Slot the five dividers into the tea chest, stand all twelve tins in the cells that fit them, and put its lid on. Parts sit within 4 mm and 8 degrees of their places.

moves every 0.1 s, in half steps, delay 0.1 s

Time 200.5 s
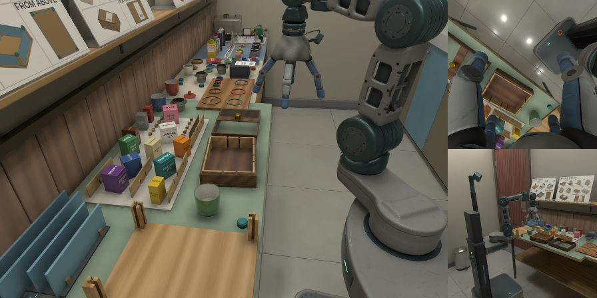C532 R544582460500600500475500403160t500407658i593500658m500593658r407500658e589526406

hold
R500494500
R500482500e500482500
R500466500e500464500
R500452500e500454500
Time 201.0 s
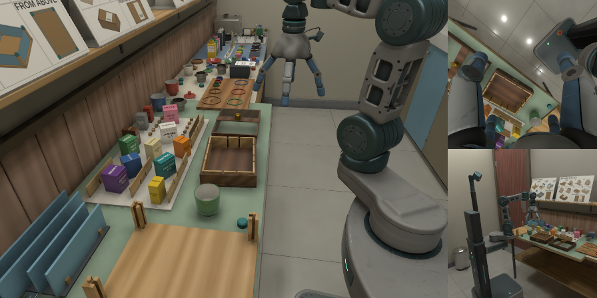C532 R544578460500600500475500403160t500407658i593500658m500593658r407500658e589522406

R500444500e502456500
R500446500e502456500
R500450500e502456500
R500454500e500456500
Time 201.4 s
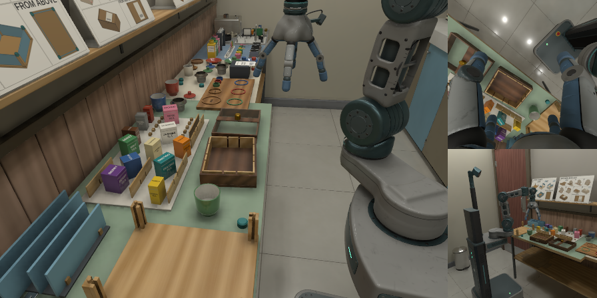C532 R544567460500600501475501403160t500407658i593500658m500593658r407500658e589512406

R500464500e496456499
R500480498e496470499
hold
hold
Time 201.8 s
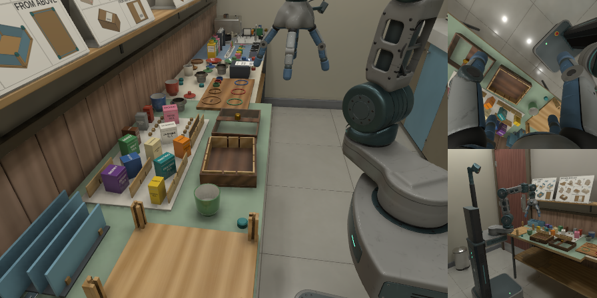C532 R544562460500600500475500403160t500407658i593500658m500593658r407500658e589506406

hold
hold
hold
B500500498
B500500493
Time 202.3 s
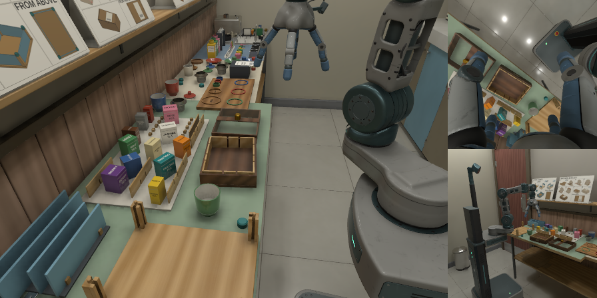C532 R544562460500600500474500403160t500407658i593500658m500593658r407500658e589506406

B500500484
B500500476
R502500502 B500500469
B500500463
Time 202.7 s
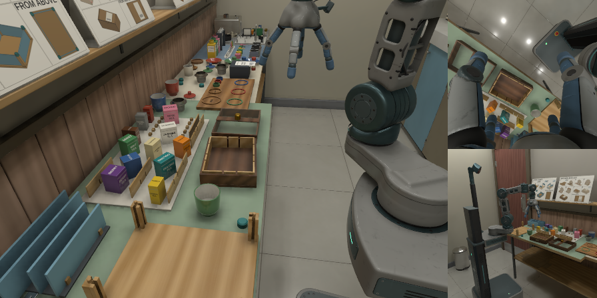C532 R549562464500600500469500405160t500407658i593500658m500593658r407500658e590506407

B500500456
B500500450
B500500444
B500500439
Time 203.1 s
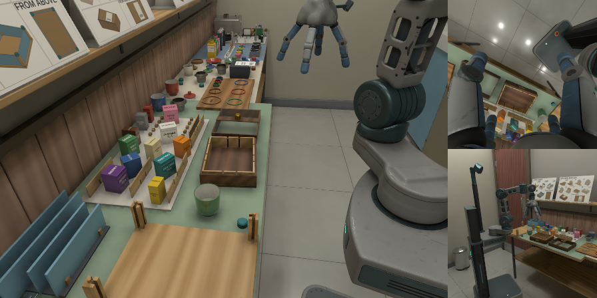C532 R566562473500600500454500411160t500407658i593500658m500593658r407500658e598506410

B500500434
R502500500 B500500430
B500500426
B500500423
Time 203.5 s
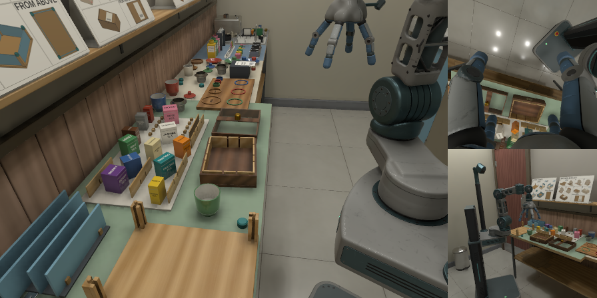C532 R590562480500600500436500423160t500407658i593500658m500593658r407500658e607506412

B500500421
B500500419
B500500417
B500500417
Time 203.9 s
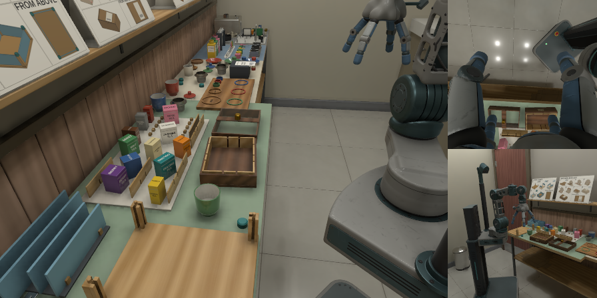C532 R619562482500600500419500441160t500407658i593500658m500593658r407500658e619506412

B500500418
B500500419
B500500420
B500500423
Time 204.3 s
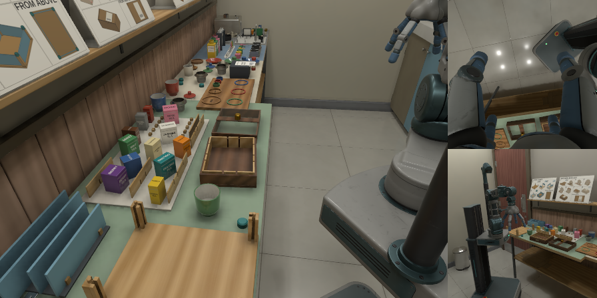C532 R644562478500600500408500460160t500407658i593500658m500593658r407500658e627506410

B500500426
B500500430
B500500435
B500500440
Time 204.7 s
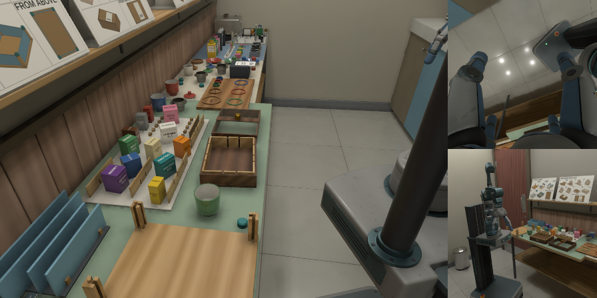C532 R670562467500600500401500484160t500407658i593500658m500593658r407500658e638506404

B500500445
B500500451
B500500458
R498498502 B500500465
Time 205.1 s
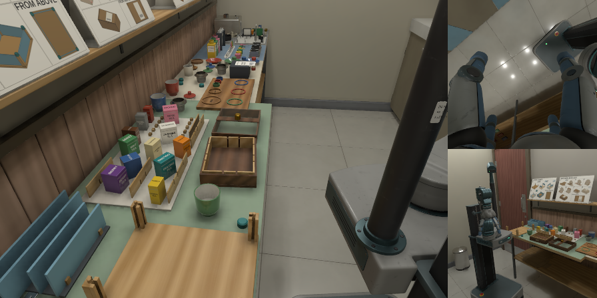C532 R685562457500600500400500499160t500407658i593500658m500593658r407500658e644506400

B500500471
B500500478
B500500486
R498500502 B500500494
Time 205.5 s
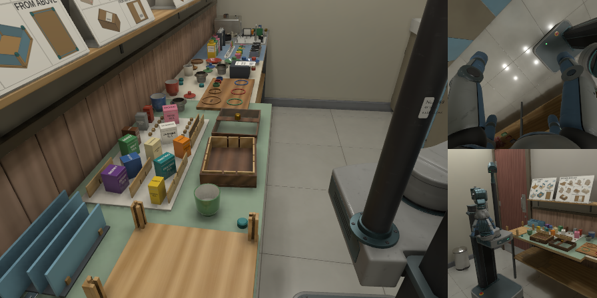C532 R690562452500600500400500506160t500407658i593500658m500593658r407500658e646506398

B501500502
B504500510
B508500520
B512500530
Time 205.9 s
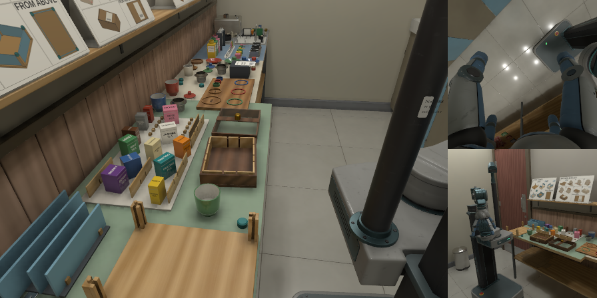C532 R688562455500600500400500504160t500407658i593500658m500593658r407500658e645506400

B515501539
B519501546
B522501552
B525501558
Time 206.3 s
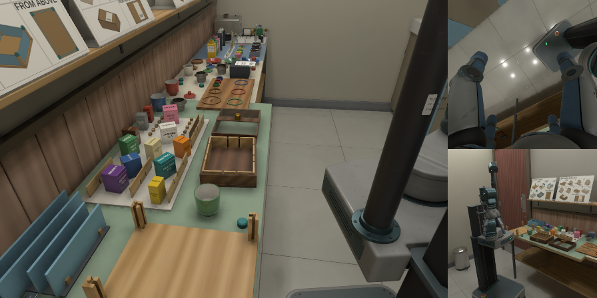C532 R678562470500600500400500492160t500407658i593500658m500593658r407500658e642506409

R498500502 B527502565
B529502570
B530502573
B532502576
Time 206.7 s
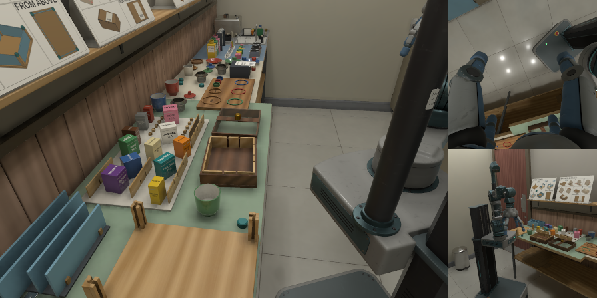C532 R654562494500600500404500472160t500407658i593500658m500593658r407500658e633506426

B533503579
B533503580
R498498500 B533503578
B533503576
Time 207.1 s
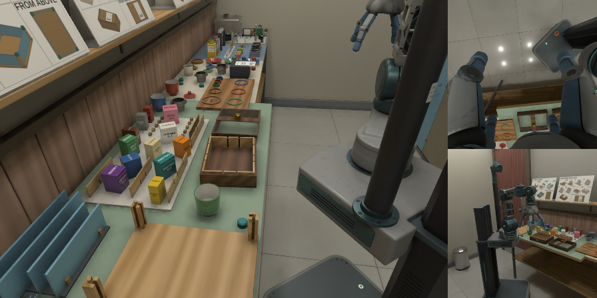C532 R621562515500600500414500449160t500407658i593500658m500593658r407500658e617506443

B532502575
B531502572
B529502569
B526502564
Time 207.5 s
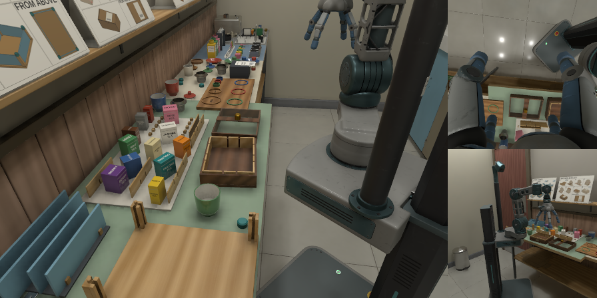C532 R582562528500600500430500429160t500407658i593500658m500593658r407500658e593506459

B524502557
R502500498 B521502550
B518501542
B515501534
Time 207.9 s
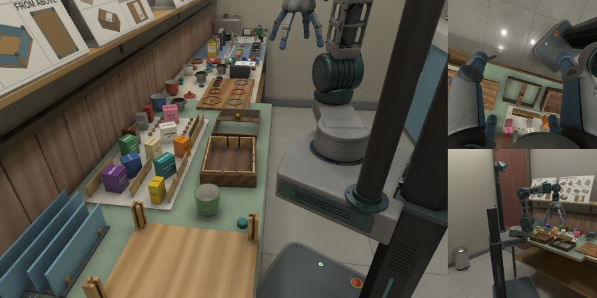C532 R556562531500600500442500419160t500407658i593500658m500593658r407500658e579506464

B511501527
R502500500 B507501519
B504501510
R504500501
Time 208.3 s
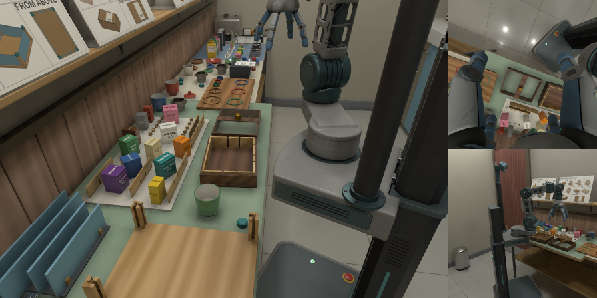C532 R547562531500600500447500415160t500407658i593500658m500593658r407500658e574506466

hold
hold
hold
B500500500
R498502500
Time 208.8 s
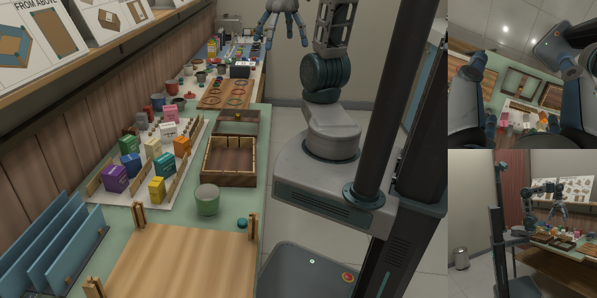C532 R547562531500600500447500415160t500407658i593500658m500593658r407500658e573506466

R490508500500504502500
R476522500497510504500e505500509
R462538500495518505500e509498518
R450550496495524505500e509500520
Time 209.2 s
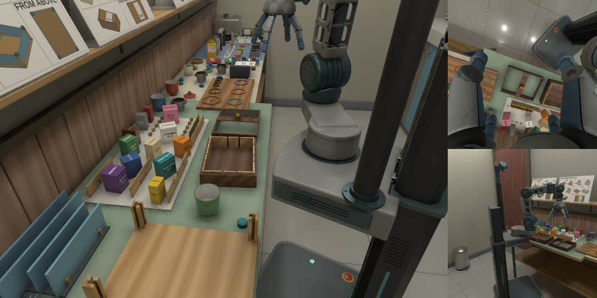C532 R544566531498600499443498418160t500407658i593500658m500593658r407500658e573506467

R441562490495530505500e507500521
R438572482495534503500e504500523
R441580474496536501500e502500523
R447582467498536500500e501502520
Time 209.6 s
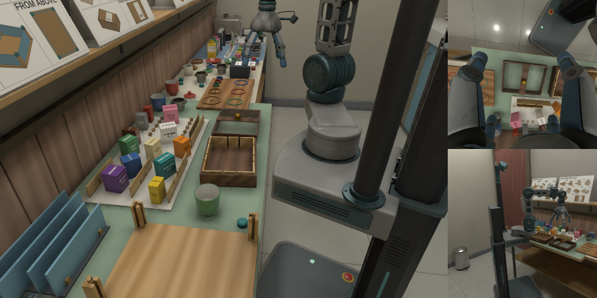C532 R531580528496600496425494434160t500407658i593500658m500593658r407500658e575506472

R456580462500536498500e497502518
R466576462503534496500e494502513
R478568464505528495500e492502509
R487556469505522495500e493504505
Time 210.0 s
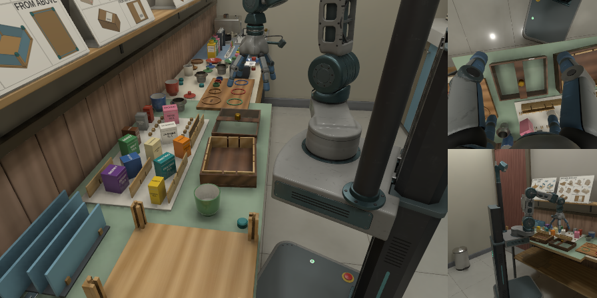C532 R522597520498600497411497455160t500407658i593500658m500593658r407500658e573506476

R492542476505518497500e495504503
R497526483502512498500
R499512492
hold
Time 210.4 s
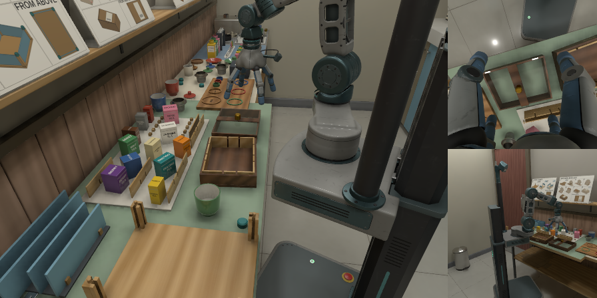C532 R521605516500600500406500466160t500407658i593500658m500593658r407500658e572507477

hold
R500500500502500500500
hold
R492502499500506502500t500512500i488500500m500488500r512500500
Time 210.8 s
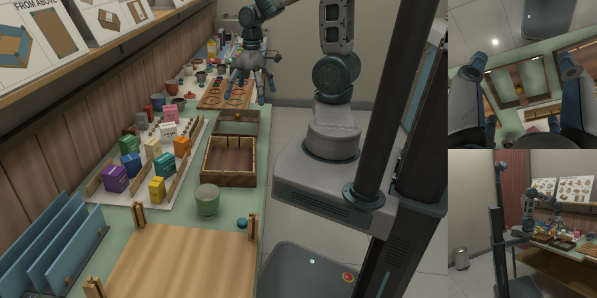C532 R521605516500600500406500466160t500407658i593500658m500593658r407500658e572507477

R478508500499518504500
R465512502501528508500t500511500i489500500m500489500r511500500
R459514503501530508500t500510499i490500499m500490499r510500499
R461514504501532508500t500511500i489500500m500490500r511500500
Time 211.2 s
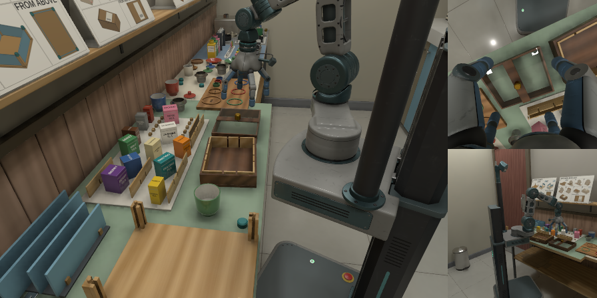C532 R514607516496600501402496483139t500421658i580500658m500579658r420500658e568507478

R461514504498532510500t500511500i489500500m500489500r511500500
R461514504498530510500t500512500i489500500m500489500r511500500
R461514504498530510500t500511500i489500500m500489500r511500500
R461514504498532510500t500511500i489500500m500489500r511500500
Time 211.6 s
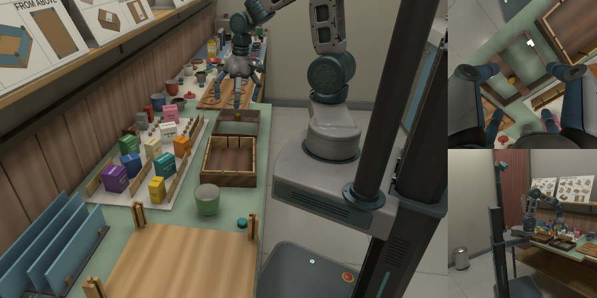C532 R506611517489599502401489507111t500436658i566500658m500566658r434500658e563508481

R461514502498530510500t500512500i489500500m500489500r511500500
R461514502498530510500t500512500i489500500m500489500r511500500
R461514504496530510500t500512500i488500500m500489500r512500500
R459514503496530512500t500512500i488500500m500488500r512500500
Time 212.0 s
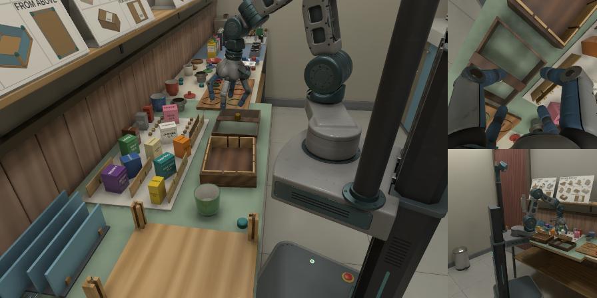C532 R498613518484599503405484527087t500449658i555500658m500555658r445500658e559509482

R461514504496532512500t500513500i488500500m500488500r512500500
R461514502494530511500t500513500i487500500m500487500r513500500
R461514502494530509500t500513500i487500500m500487500r513500500
R461514504494530509500t500513500i487500500m500487500r513500500
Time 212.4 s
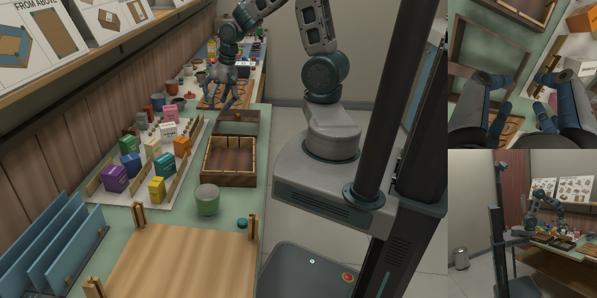C532 R489616518477597503415479549057t500465658i541500658m500541658r459500658e554510484

R461514504494530511500t500513499i487500499m500487499r513500499
R461514504494530511500t500506499i487500499m500486499r514500499
R461514502494530511500t500506500i488500500m500487500r512500500
R461514502492528511500t500506498i492500497m500492497r508500497
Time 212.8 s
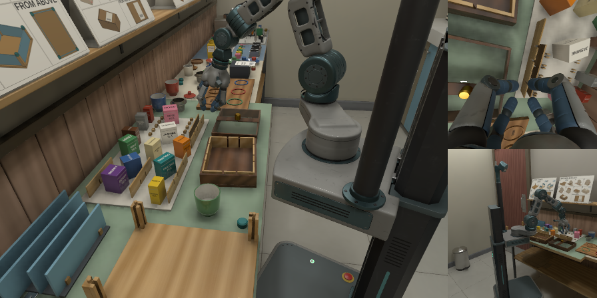C532 R481619519471596505431476568028t500478657i525500657m500525657r475500657e548512486

R463514502492528511500t500503500i497500500m500497500r504500500
R473510504495522507500t500506497i490500495m500490495r510500495
R488504502t500512494i480500490m500480490r520500490
Rt500501500i499500500m500499500r501500500
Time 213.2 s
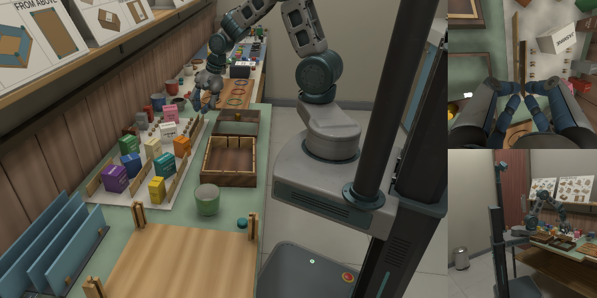C532 R474622520467594506446476580006t500487654i512500653m500512653r488500653e542514488

Rt500503499i495500498m500495498r505500498
Rt500494503i507500504m500506504r493500504
R500510498t500495503i506500504m500506504r493500504
R500528498
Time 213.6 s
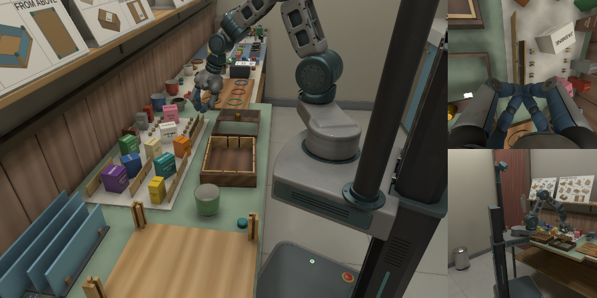C532 R474623520466594506445475580013t500484656i515500656m500515656r485500656e542514488

R500540498r496500502e488518514
R500544500498500502500t500499500
R502538500
R500530500
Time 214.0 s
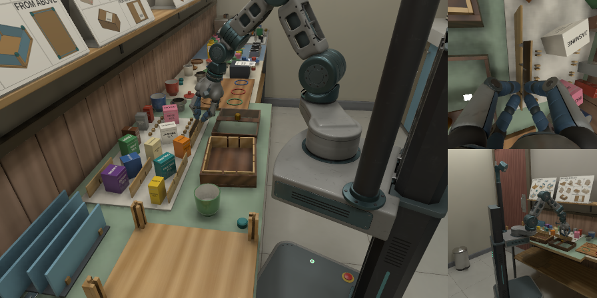C532 R474631519466594505445476580018t500481658i518500657m500519658r481500657e540517491

R500518500
R504506501
R506500499
R509500497
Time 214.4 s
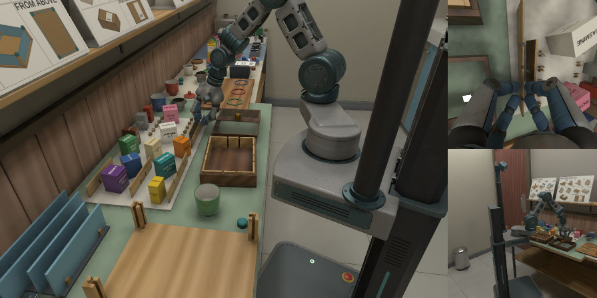C532 R474634520466594505445476580018t500481657i518500658m500519658r481500658e538519493

hold
hold
hold
R500506500
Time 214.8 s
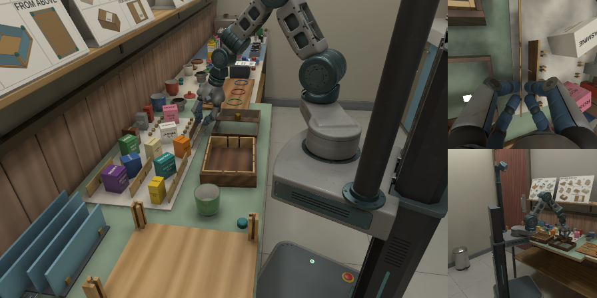C532 R475634519466594505445476580018t500481657i518500658m500519658r481500658e538518492

R500510500
R498512500
R498514500
R500514500
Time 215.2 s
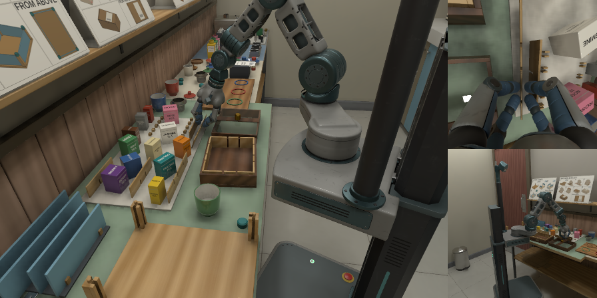C532 R475636519466594505445476580018t500481657i518500658m500519658r481500658e537519493

R500512502
hold
R500502500
hold
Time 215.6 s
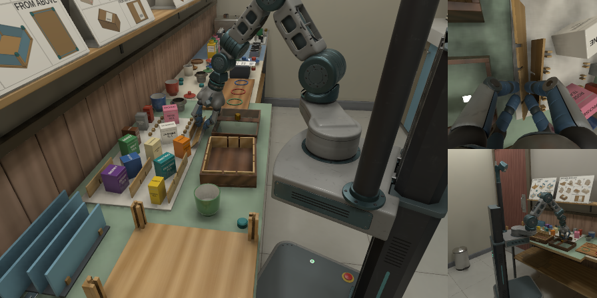C532 R475638520466594505445476580018t500481657i518500658m500519658r481500658e536521494

Rt500505500i495500500m500494500r505500500
hold
Rt500505500i495500500r505500500
Rt500501499i498500499m500497498r502500499
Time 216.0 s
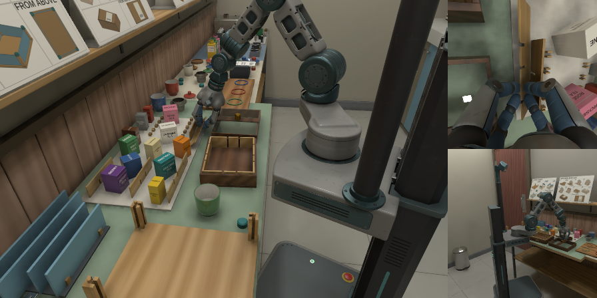C532 R475638519466594505445476580012t500484658i516500658m500516659r484500658e536521494

Rt500506497i492500496m500490495r508500496
Rt500510494i485500491m500484490r515500491
Rt500512493i482500489m500481489r518500489
Ri483500490m500483490r517500490
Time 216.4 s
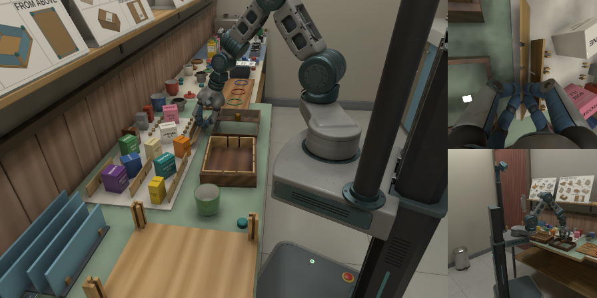C532 R475638519466594505445476580008t500486656i513500657m500513657r486500657e536520494

Rt500509495i484500491m500484491r515500491
hold
hold
R500488498500500498500
R503472494
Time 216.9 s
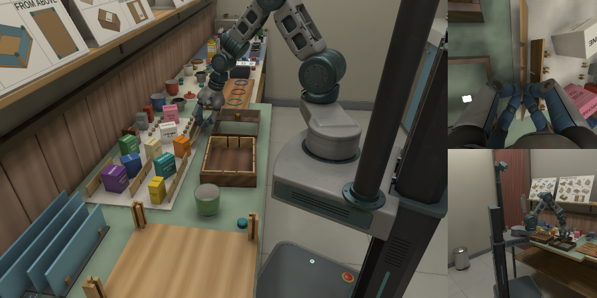C532 R475637519466594505445476580006t500487656i513500656m500513656r488500656e536520493

R507456485501498496500
R513448472501498494500
R520446453500498490500
R529448434500498486500
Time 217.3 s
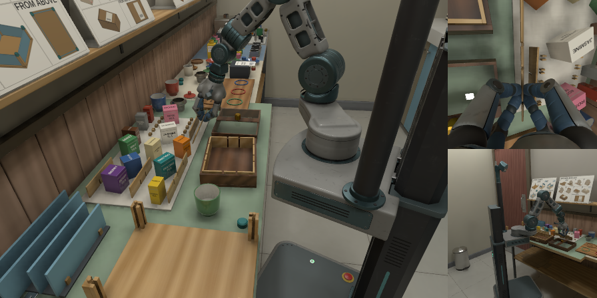C532 R478627513470595505443478579006t500487656i513500656m500513656r488500655e543514486

R536458419501496484500
R539468411501496482500
R539476409499496480500
R542478408499496480500
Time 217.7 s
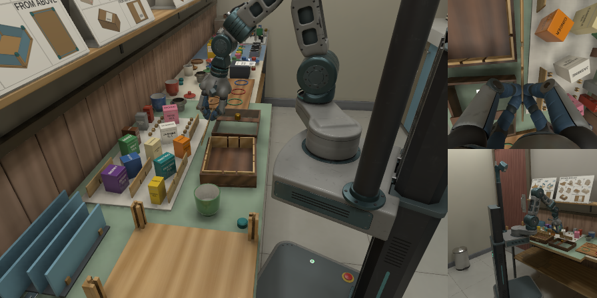C532 R485620498480598505440483578006t500487656i513500656m500513656r488500655e549509478

R542482408499496480500
R541486410499496480500
R536496419499496482500
R530508430498496486500
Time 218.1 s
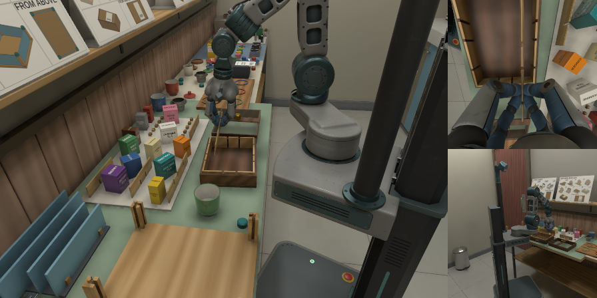C532 R494616478493600505436492576006t500487656i513500656m500513656r488500655e554506471

R522520451500498490500
R513526472499500492500e484508501
R506518487499500496500t500508496i484500491r513500493e486506502
Re496502499
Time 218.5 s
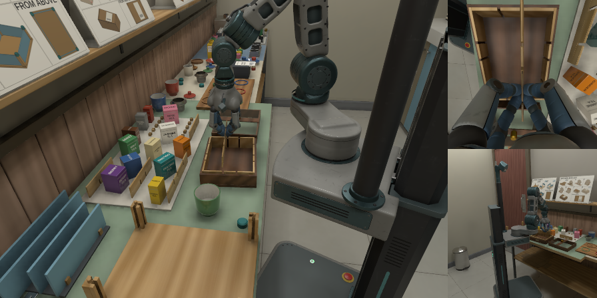C532 R499621469500600505434496575006t500487656i513500656m500513656r488500655e552507469

hold
hold
hold
hold
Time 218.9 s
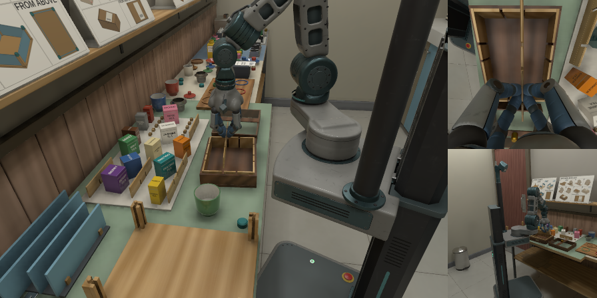C532 R499621469500600505434497575006t500487656i513500656m500513656r488500656e552507469

R498506502498500498500
R497510504496502497500
R498516502
R500518500498500500500
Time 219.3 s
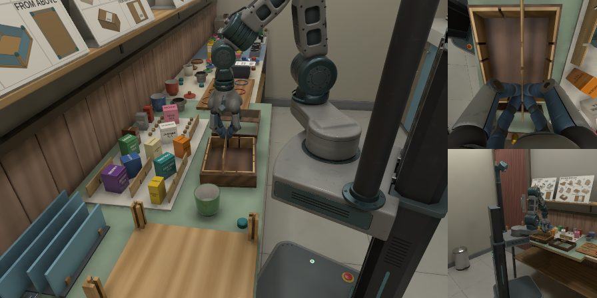C532 R498622469502600503435499576006t500487656i513500656m500513656r488500656e550507469

R502520500
R500520500
R500514500
hold
